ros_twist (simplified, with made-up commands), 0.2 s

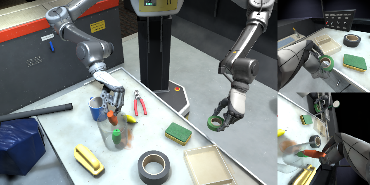R 818 -254 183, 55 -20 -81, 40 92 5, 8, tips 16 34 134, 17 69 135, 7 47 75, -11 44 67. L 828 153 89, 0 -47 -88, -100 2 -1, 40, tips 12 -11 134, 17 -86 135, 7 -48 67, -11 -46 60. Camera 1418 -155 796, -75 1 -66, 5 100 -5

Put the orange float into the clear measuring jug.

right_twist: {linear: {x: -0.001, y: 0.003, z: -0.132}, angular: {x: 0.00, y: 0.00, z: 0.00}}
right_gripper: {position: 0.005}
right_thumb: {thumb_x: 0.005, thumb_y: -0.014, thumb_z: 0.006}
right_index: {index_x: -0.001, index_y: 0.017, index_z: 0.006}
right_middle: {middle_x: 0.000, middle_y: -0.001, middle_z: -0.006}
right_ring: {ring_x: 0.000, ring_y: 0.000, ring_z: -0.007}
left_twist: {linear: {x: 0.000, y: 0.000, z: 0.000}, angular: {x: 0.00, y: 0.00, z: 0.00}}
left_gripper: {position: 0.025}
left_thumb: {thumb_x: 0.000, thumb_y: 0.000, thumb_z: 0.000}
left_index: {index_x: 0.000, index_y: 0.000, index_z: 0.000}
left_middle: {middle_x: 0.000, middle_y: 0.000, middle_z: 0.000}
left_ring: {ring_x: 0.000, ring_y: 0.000, ring_z: 0.000}
